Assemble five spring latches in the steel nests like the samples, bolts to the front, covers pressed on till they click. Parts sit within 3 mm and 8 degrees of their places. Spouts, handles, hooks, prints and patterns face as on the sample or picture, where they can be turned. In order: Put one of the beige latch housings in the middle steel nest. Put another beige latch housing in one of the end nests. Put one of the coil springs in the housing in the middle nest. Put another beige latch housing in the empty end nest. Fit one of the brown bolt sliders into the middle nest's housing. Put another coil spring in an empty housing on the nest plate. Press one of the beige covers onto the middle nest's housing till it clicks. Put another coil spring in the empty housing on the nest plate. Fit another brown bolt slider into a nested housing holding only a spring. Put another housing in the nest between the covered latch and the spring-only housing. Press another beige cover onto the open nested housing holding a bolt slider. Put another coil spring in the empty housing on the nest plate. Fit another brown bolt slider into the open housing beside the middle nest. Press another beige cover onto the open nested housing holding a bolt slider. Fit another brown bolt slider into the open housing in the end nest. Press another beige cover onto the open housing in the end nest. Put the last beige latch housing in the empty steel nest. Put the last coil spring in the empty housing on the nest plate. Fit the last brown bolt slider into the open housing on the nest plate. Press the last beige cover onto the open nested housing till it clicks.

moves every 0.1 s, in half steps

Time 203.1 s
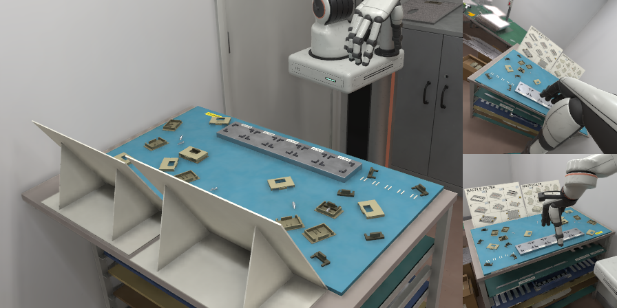C530 R600658661500600501424500435136t521485675i530648677m506649678r482650673l460647646e575561773

R498498502
R498504502
R498514500e500516500
R498530500e500534500
R498544502e500544500
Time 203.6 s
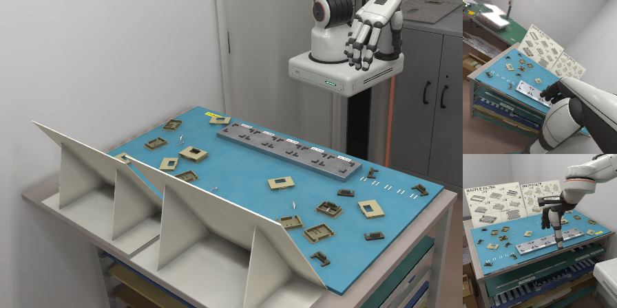C530 R600663661499600501424500435136t521485675i530648677m506649678r482650673l460647646e575564773

R498552502e502542498
R498550502e502542498
R496542503e500542500
R498538502e500542502
R498540502e500542500
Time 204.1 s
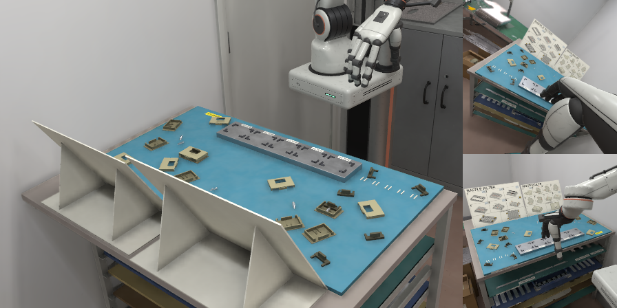C530 R600676661499600501424500435136t521485675i530648677m506649678r482650673l460647646e575576772

R498540500e500542500
R498538500e500542500
R498532502e498542502
R498524502e497538505
hold
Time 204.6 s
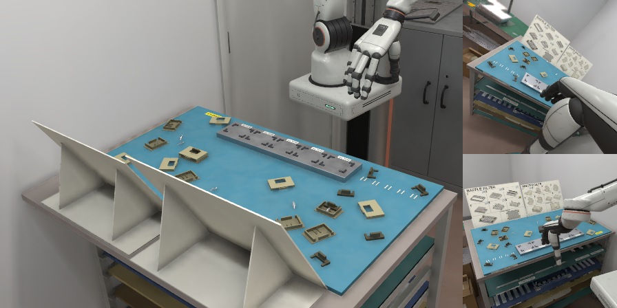C530 R600685661499600501424500435136t521485675i530648677m506649678r482650673l460647646e575587773

hold
hold
hold
hold
B502500501
B511499508
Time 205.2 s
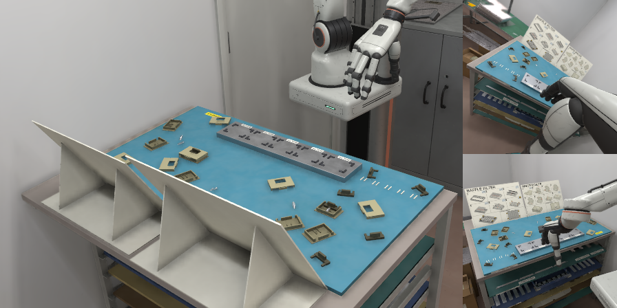C530 R600684661499600501424500435136t521485675i530648677m506649678r482650673l460647646e575587773

B526498519
B540496530
B548496535
B549496536
B541497531
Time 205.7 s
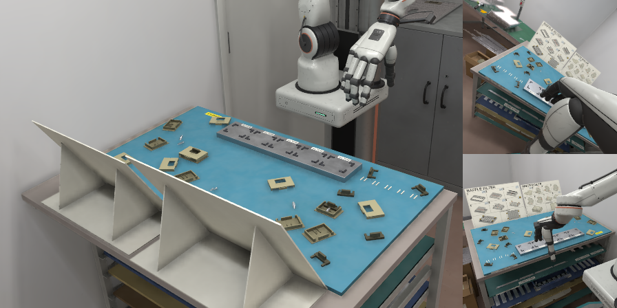C530 R595684650499600501431500427136t521484675i530648677m506649678r482650673l460647646e559587758

B527498520
B510499508
hold
hold
hold
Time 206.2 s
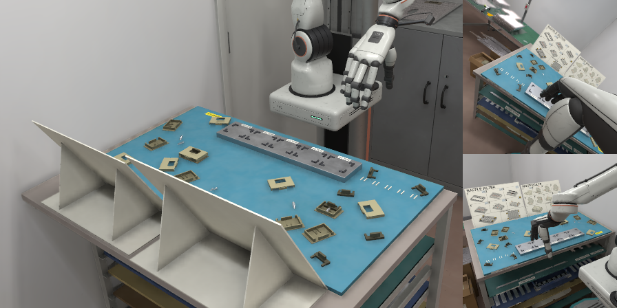C530 R595684647499600501434500425136t521484675i530648677m506649678r482650673l460647646e554587753

hold
hold
hold
hold
Ri498500500m500488500r500497501
Ri496500500m500457491r500465500l501486506
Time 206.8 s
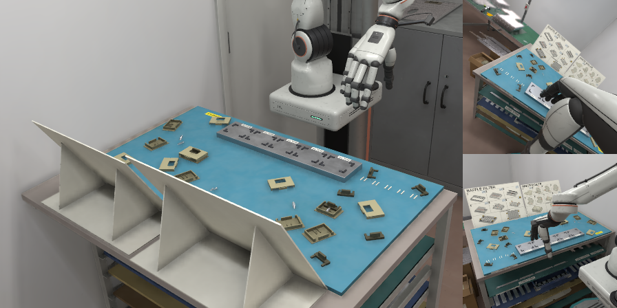C530 R594684646499600501434500425136t521484675i530648677m506649678r482650673l460647646e554587753

Ri493500499m501426462r501423476l505444506
Ri494500499m503434441r503420439l510414475
Rm507465444r504454427l508433440
Rm502490474r502488452l504471440
Rm500498488l501498471
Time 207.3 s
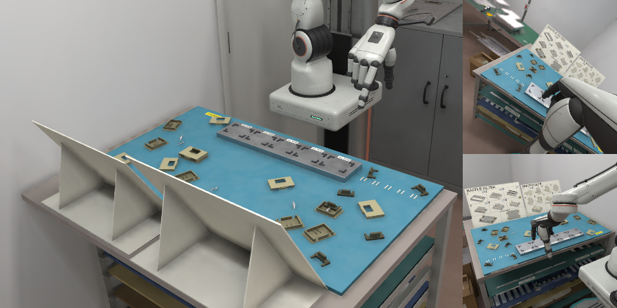C530 R594684646499600501434500425100t521484675i522648676m509562611r486557598l469554597e554587753

Rr500500497l501500493
Rr500500498l501500497
Rr500500499
Rl501500497
Rl501501498
Rl500501498
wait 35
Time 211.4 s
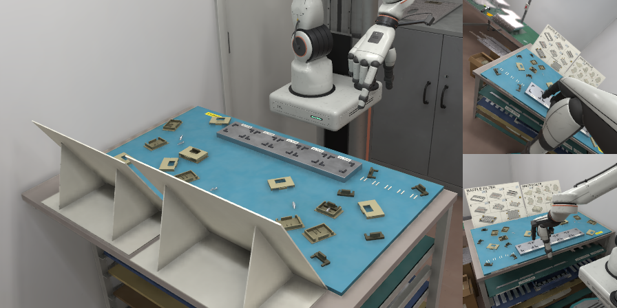C530 R594684646499600501434500425100t521484675i522648676m509562606r486557594l470555585e554587753

R492500503t500502500i500493502
R485500505500502500500t500507501i500486502
R466502512500508500500t500512501i500483501
R443504520500514500500t500515501i500487500
R417508526500518500500t500513500i500488500
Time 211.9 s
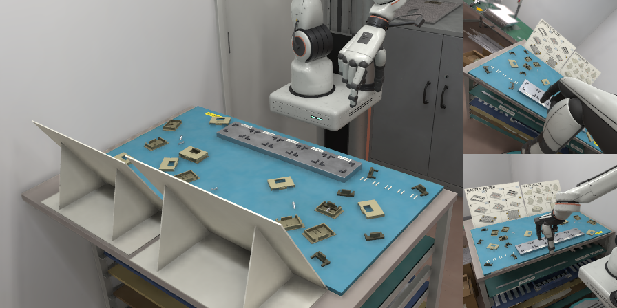C530 R587685649500600501430500429077t522498677i522629678m509562606r486557594l470555585e552588757

R400510531498520500500t499512500i499487500
R392510535498522502500t500512500i500487500
R390510535500524502500t500512500i500488492
R386512536500526502500t500511500i500488484
R388512535501526504500t500509496i500493487
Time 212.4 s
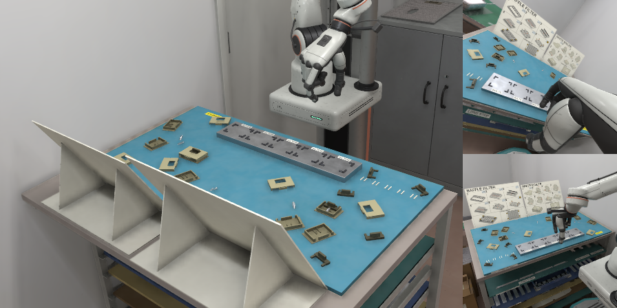C530 R559688658501600500417501445046t521517677i522606669m509562606r486557594l470555585e549592773

R388510535501526504500t500509489i501497491
R386510536501526504500t501510481i501498495
R386510536499524504500t501510495i500496500m500500498r500500499l500501498
R388512535499524506500t500499502i500499498m500500499r500500499l500500499
R388512535501526506500t500500496r500500501
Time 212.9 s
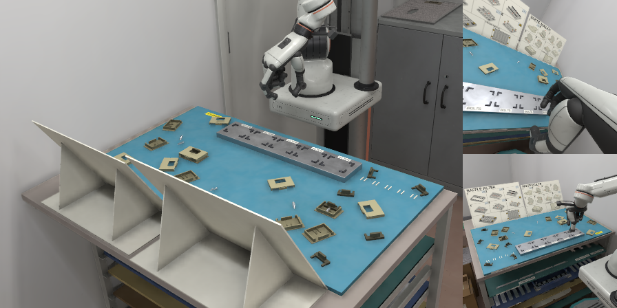C530 R526692668501600500406501467031t522530666i523601659m509562605r486557593l469555584e560595782

R388510533501526504500t499503495i500498500m500500499r500500499l501500500
R386510536501526504500t500511493i501491498m500500496r500500496l501501497
R388512535501524506500t500500499i500500499m500500501r500500501l501500500
R386512536501524506500t500501499i500499498m500500499r500500499l500500499
R386510536501526506500t500494498i499506501m500500503r500500502l500500502
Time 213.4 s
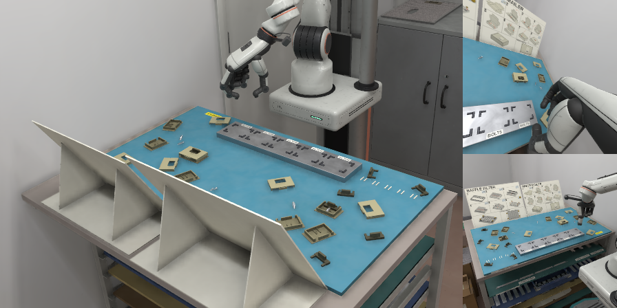C530 R496695678501600500401501489024t522534659i523598657m509562604r486557592l470556583e572592773

R388510535499526506500
R388512535501524506500t501497498
R386512536501526506500i500501500
R388512533501526506500
R390522535501524506500
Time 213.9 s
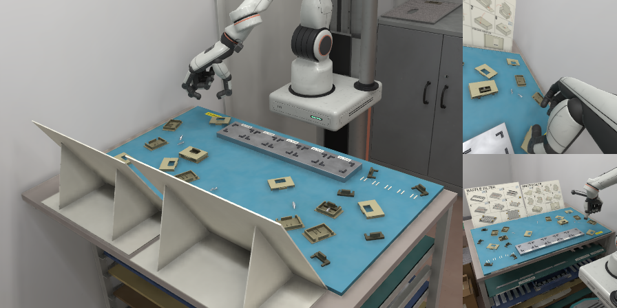C530 R466699688500600500401500512030t523531656i523602658m509562606r486557594l470556585e568588754

R388534535501524506500
R388550533501524506500
R392560533501524506500
R411560527501520504500
R431550522501516504500
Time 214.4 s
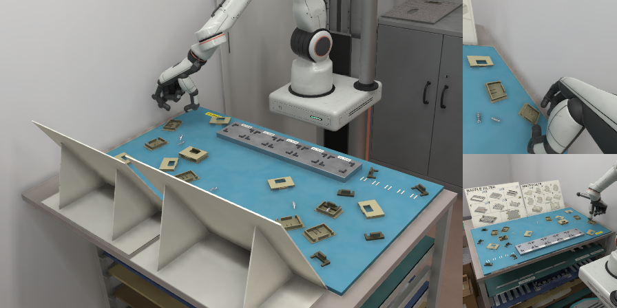C530 R439713696500600500405500531030t523531656i523602658m509562606r486557594l470556585e546588737

R458532513501510506500
R481516505
R494504501501502504500
hold
hold
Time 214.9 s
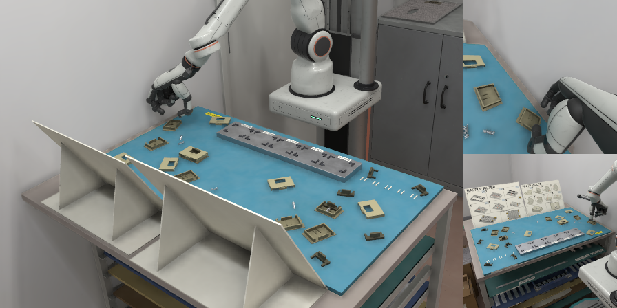C530 R435716698498600501406498535030t523531656i523602658m509562606r486557594l470556585e539590733

R500498500
hold
hold
hold
R502498502
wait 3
R500500500
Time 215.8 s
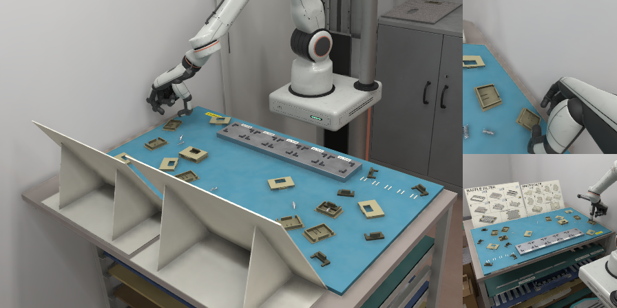C530 R435716698498600501406498535030t523531656i523602658m509562606r486557594l470556585e540590734

R500504500
R502508498
R502508498
R502508498
R502508498
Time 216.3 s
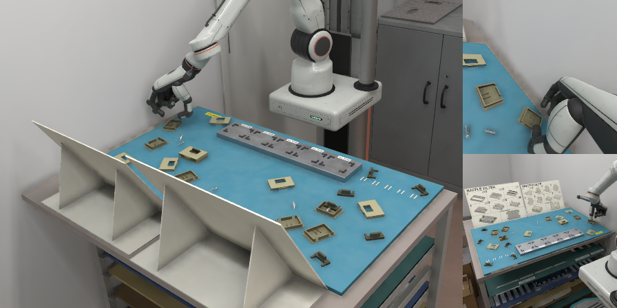C530 R435718697498600501406498535030t523531656i523602658m509562606r486557594l470556585e538590733

R502510498
R502510498
R502508498
R502506498
R502508498
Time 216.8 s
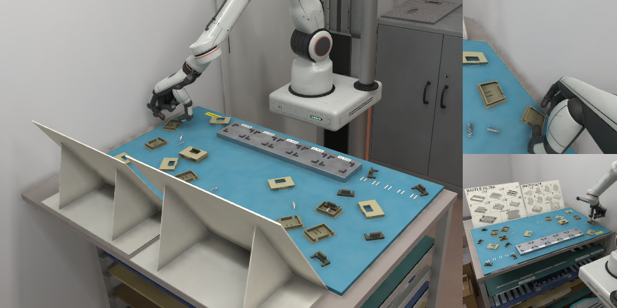C530 R435721696498600501406498535030t523531656i523602658m509562606r486557594l470556585e537591731

R502510498
R500508498
R500508500
R500508500
R502508502
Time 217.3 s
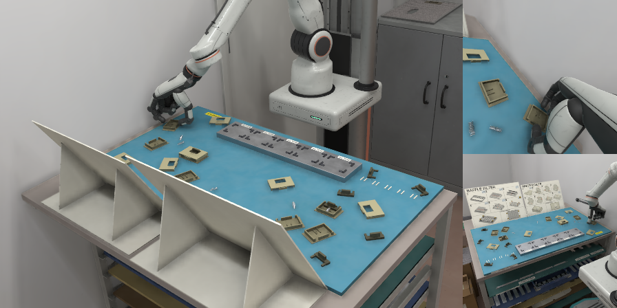C530 R435723695498600501406498535030t523531656i523602658m509562606r486557594l470556585e535592730

R502508502
R500508502
R500506502
R500506502
R502506502
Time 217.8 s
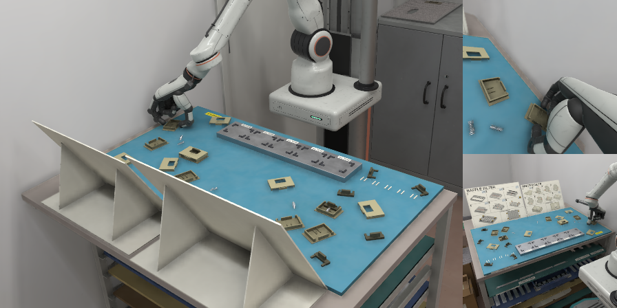C530 R435725696498600501406498535030t523531656i523602658m509562606r486557594l470556585e534592729

R500498502
R502498502t500500501
hold
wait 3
R500502500t500502498i500497498
R500504500t501508498i501492498
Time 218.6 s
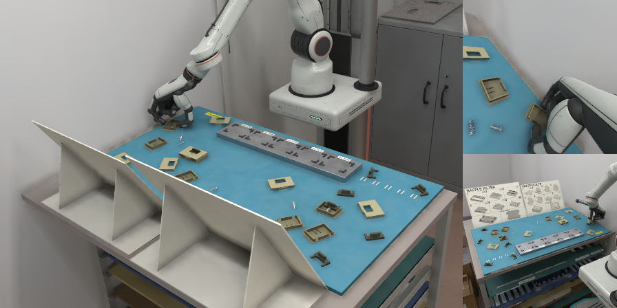C530 R435725696498600501406498535029t523531656i523602658m509562606r486557594l470556585e534592729

Rt500505500i500497500
Rt500503499i500497499m500500498r500500499l501500499
Rt501504498i501496498m500499495r500500496l501500496
Rt501505498i501495498
Rm500500495r500500496l501501496
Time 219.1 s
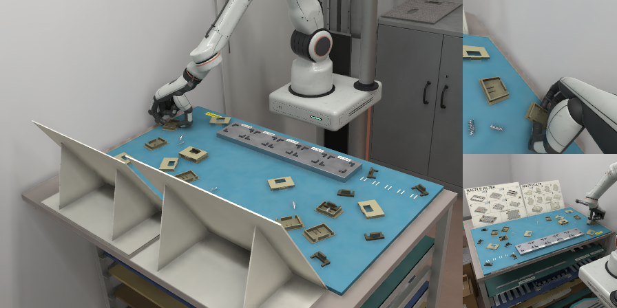C530 R435726696498600501406498535022t524536654i524597656m509561601r486557590l470556581e534592729

R502494502m500500495r500500496l501501496
R502484502m500500496r500501496
R506464497500498500500m500500496r500501496l500501497
R513448492500496500500m500500496r500501496l500501497
R535446480500486500500m500500496r500501496l500501497
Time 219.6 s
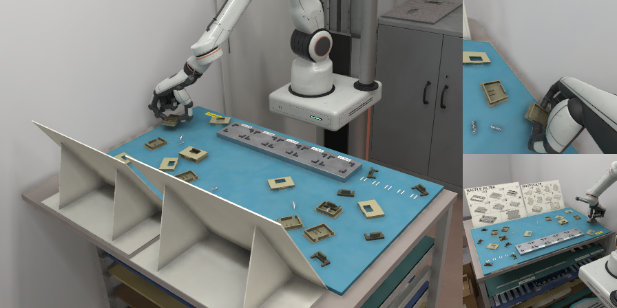C530 R436719695498600501406497533022t524536654i524597656m509561594r486558584l470558576e538590732

R561456463500476500500m500501496r499501497l500501497
R584472447500468500500
R599488438500462498500m500502498r499502498l500501498
R605498435500458498500
R608502433500456498500
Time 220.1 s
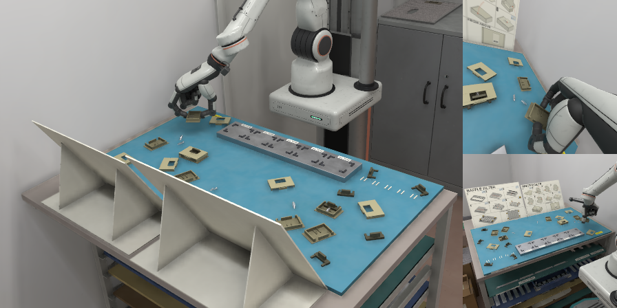C530 R458713680496600501400496503023t524536654i524597656m509563590r486560580l469559572e554587741

R608502433499456496500m500501499r500502499
R608502431499456496500
R608502431499458496500
R608504433499458496500
R608504433497456494500
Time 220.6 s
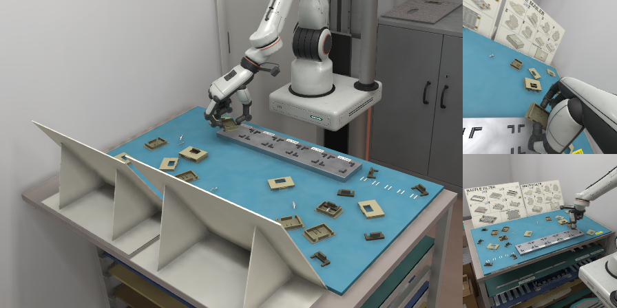C530 R487713662496600501407496465023t524536654i524597656m509564589r486561579l469559572e561587749

R608506433497456494500
R606508431497456496500
R604514433499458496500
R592518444499462496500
R575516453499468496500
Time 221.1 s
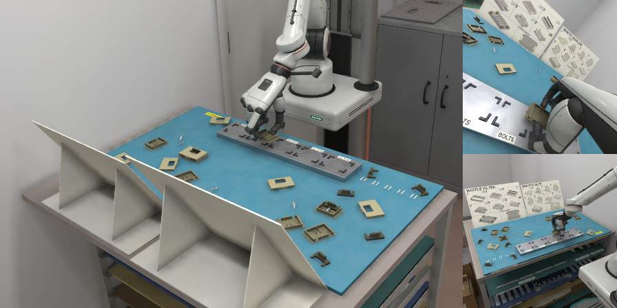C530 R515715644496600500427497432023t524536654i524597656m509564589r486561579l469559572e560587748

R548512470497480494500
R524506484497490494500
R510504496
R502500500
hold
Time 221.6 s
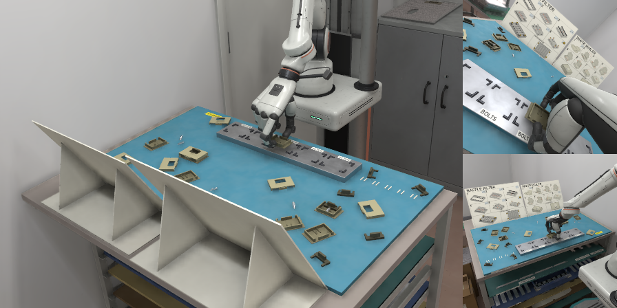C530 R522717640498600499434498425023t524536654i524597656m509564589r486561579l469559572e559587746

hold
hold
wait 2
R498500500
hold
R498500502
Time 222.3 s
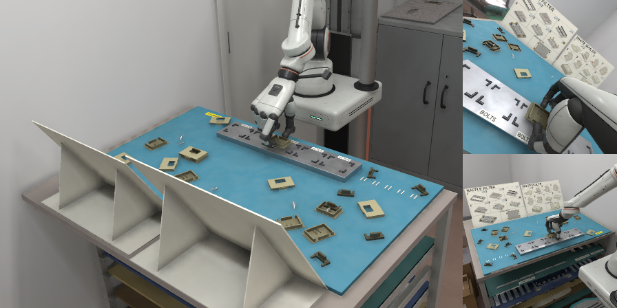C530 R522717639499600499434498425023t524536654i524597656m509564589r486561579l469559572e559587745

hold
hold
R502500502
R506502501
R509504503
R509506503
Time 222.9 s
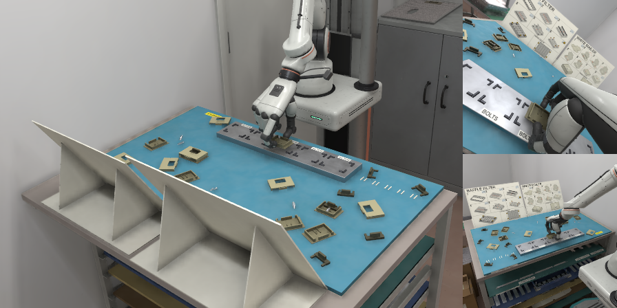C530 R523718640499600499434498425023t524536654i524597656m509564589r486561579l469559572e559587745

R509506503
R509506503
R509504503498498500500
R509504503
R507506503
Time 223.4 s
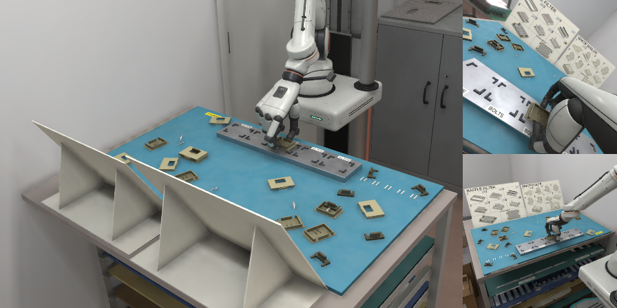C530 R525720640499600498434497425023t524536654i524597656m509564589r486561579l469559572e559587745

R502506502
R500506502
R498506502
R498506502
R500506500
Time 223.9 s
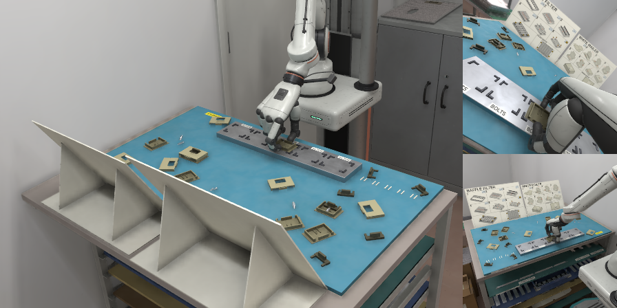C530 R526721640499600498435497424023t524536654i524597656m509564589r486561579l469559572e559587744

R500498500
R498498502
hold
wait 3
R500498500t500503499i500497499
R500496500t500501500i500499500
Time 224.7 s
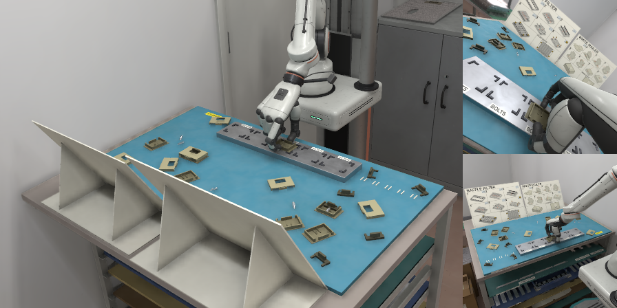C530 R526721640499600498434498424024t524536654i524597656m509564589r486561579l469559572e559587744

Rt500499500i500501500
R498494502t500498500i500502500
R498490502t500497500i500503500
R500482500t500497500i500503500
R495464497500498500500m500498507r500499502l500499502
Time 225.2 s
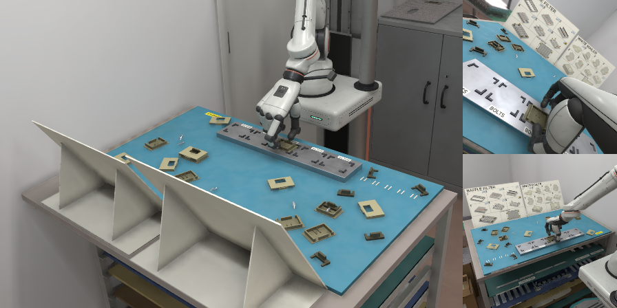C530 R525719640499600498434497425028t524533654i524600656m509564589r486561579l469559572e559587746

R489448494500496500500m500499508r500497509l501497508
R477448482502490500500m500500508r500498506l501498505
R464458470502482500500t500504500i500499500m500499511r500498511l501498510
R457474465502480500500t500510500i500493500l501499507
R455484465500480500500t501513500i501488500
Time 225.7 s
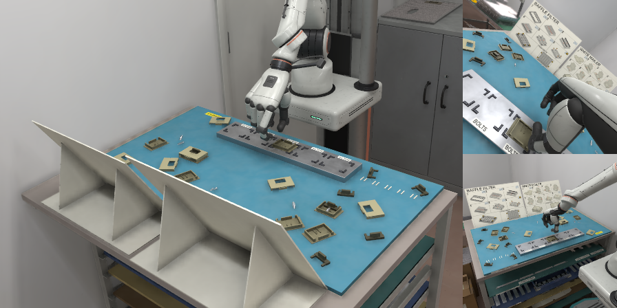C530 R517708633499600499445499416019t524539655i524596656m509562605r486557593l470556584e560587747

R458492467500482500500i501488500
R458496469498482500500t500498500i500500499m500500499r500500499l500500499
R460498468498482500500i500499500m499500500r500499500l500499500
R460498468498482500500t500499500i500497500r500499500l501500500
R460498468498482500500t500504500i500496501r500500501l501500500
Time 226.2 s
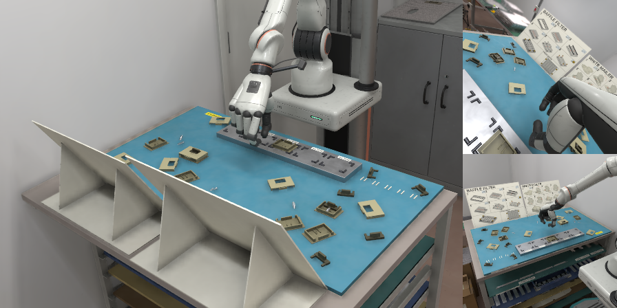C530 R506707623500600499460499408012t524541655i525589656m508561605r486556594l470555585e555588736

R458498467500480500500t500502500i500499500r500501500
R453498461500478502500t500504499i500497499m500501498r500501498l500500499
R443502451498474502500t500503500i500498500m500501500r499500500l499500500
R431504441498468500500t500501499i500498499r500500499l500500499
R421512432500464500500t500499500i500499500m500500502r500500501l500500501
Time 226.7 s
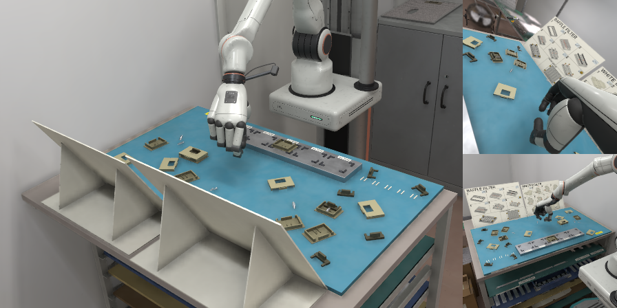C530 R493708612500600500481500402008t524546654i525588657m509562604r486557593l469555584e543592721

R419524431500462500500t500499500
R421536432498462500500t500502500i500497499m500500499r500500499l501500499
R424544438498466500500t500501501i500499500m500500501r500500501l501500500
R434546444498470500500r500500501
R453534461496478501500i500501500r500500501
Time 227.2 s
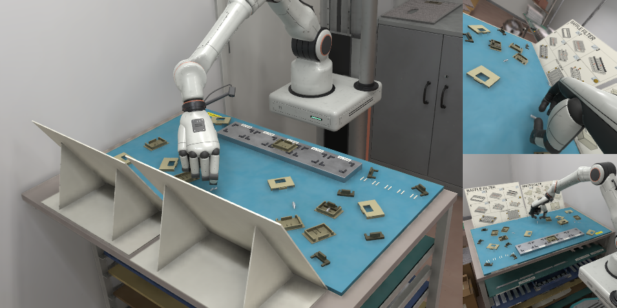C530 R471719592501600501517501401007t524546655i525587657m509561605r486557594l470555585e521611698

R474520480496488501500
R491506495m500501500
hold
R500498502
hold
Rt500498500i500501500
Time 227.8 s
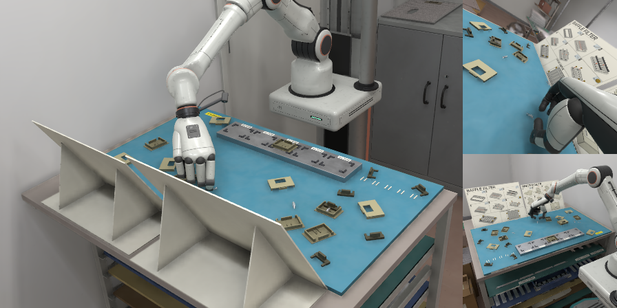C530 R468720591500600500520500402008t524546655i525588656m509562605r486557594l470555585e518615695

R502492502t500493500i499507500
R502484500t499487500i498512500
R509476494t499488501i498512501
R522476484
R545482464t499497501
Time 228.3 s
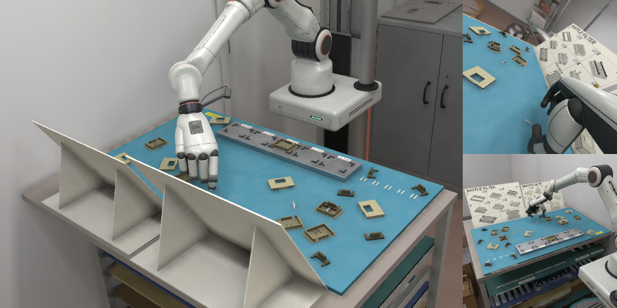C530 R472716588500600500520500402029t523532656i523602657m509562605r486557594l470555585e519614695

R567490444
R585496431498498500500
R592498423
R596496421
R596496421
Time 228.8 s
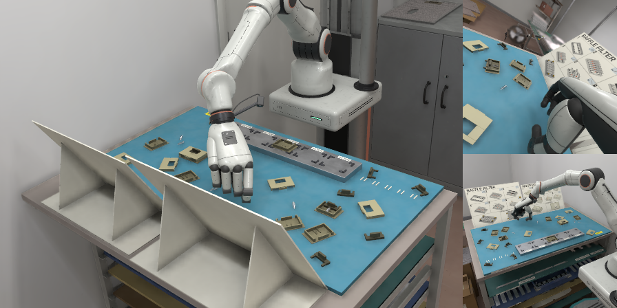C530 R495715567500600500521500402030t523531656i523602657m509562606r486557594l470555585e528617687

R598498420
R596502421496498499500
R583508431
R569514443
R545514464496500501500
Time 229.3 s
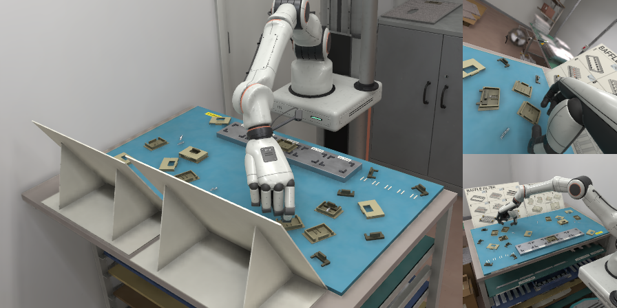C530 R518718548500600499521499402030t523531656i523602657m509562606r486557594l470555585e536626676

R523508482
R505502495
R500498500
R498498502
hold
hold
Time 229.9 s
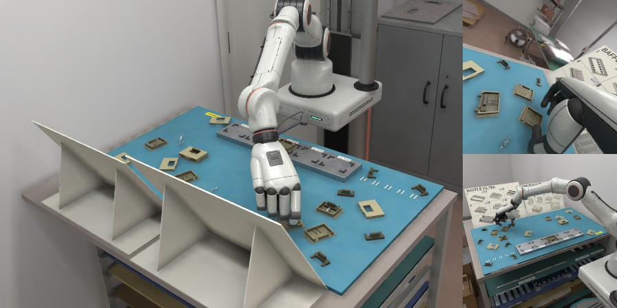C530 R519719546500600498522498402030t523531656i523602657m509562606r486557594l470555585e537628674

hold
hold
R499496504
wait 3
R505502503
R509506505
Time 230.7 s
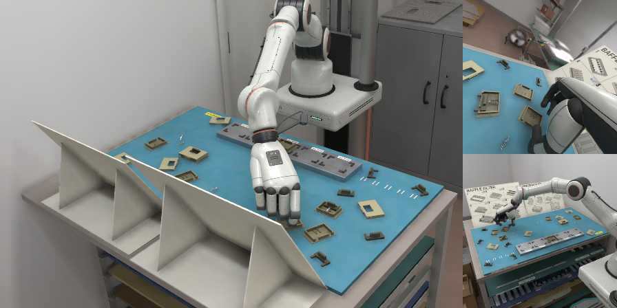C530 R519719546500600498521498402030t523531656i523602657m509562606r486557594l470555585e537628674

R509516505
R505522503
R500522502
R500514502t501503498i501497499
R500510502498500498500t501509498i501492499
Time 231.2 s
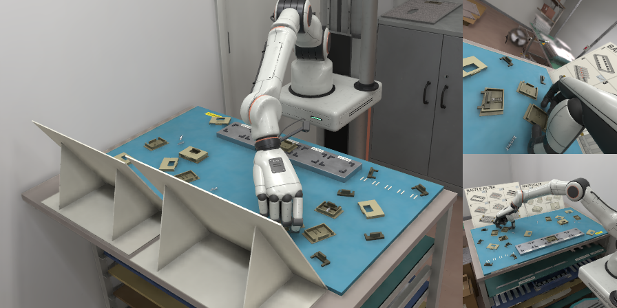C530 R521725547500600498521498402029t523531656i523601657m509562606r486557594l470555585e538629674

R501508504t500502500i500499500
R499506504t500504499i500497499m500500498r500500498l500500498
Rt501504499i501495498m500499495r500500496l501500496
R500504502t501505499i501494498r500500496
R500502502m500500495r500500496l501501496
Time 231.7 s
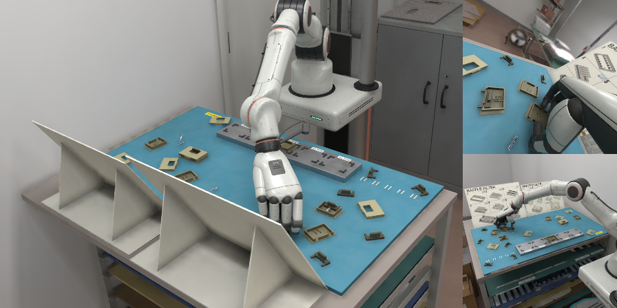C530 R521726547501600497521497402020t524537654i524597656m509561601r486557590l470555581e537629673

Rm500500495r500500496l501501496
Rm500500496r500500496
R500500502m500500496r500501496l500501497
R500494502m500500496r500501496l500501497
R501484504m500500496r499501496l500501497
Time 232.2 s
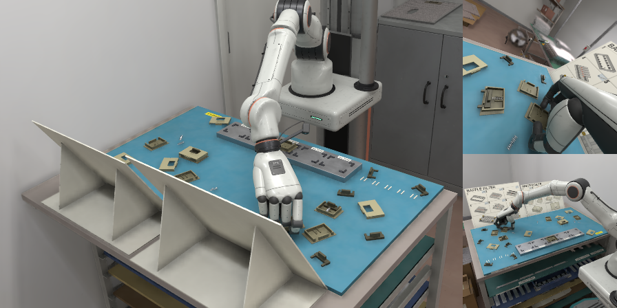C530 R521726547501600497522497402020t524537654i524597656m509562594r486557584l470557576e537629673

R504464511500502500500m500501496r499501497l500501497
R510446523500508500500
R524452545500518500500t500505499i501495499m500502498r500502498l500501498
R538468567500526500500
R543484574500530500500
